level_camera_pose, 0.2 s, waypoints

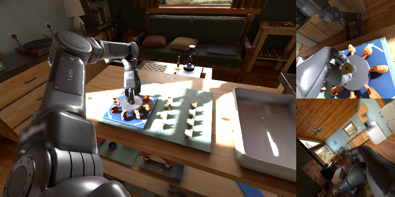R 493 -68 -124, 73 9 68, 68 -23 -70, 96, tips 15 -12 123, 21 106 124, 4 106 125, -13 107 122, -28 104 102. L -105 446 545, 0 100 0, -8 0 100, 26, tips 15 -28 124, 24 -70 126, 6 -68 125, -10 -42 57, -22 -41 51. Base. Head 49 38. Camera 532, -3 64 77, 100 4 0
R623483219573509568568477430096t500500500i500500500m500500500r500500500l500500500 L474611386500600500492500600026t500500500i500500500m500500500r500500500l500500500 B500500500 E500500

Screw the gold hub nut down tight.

L473611386499600501539499592011t504473490i497518495m501513495r500501500l500500501 E496499
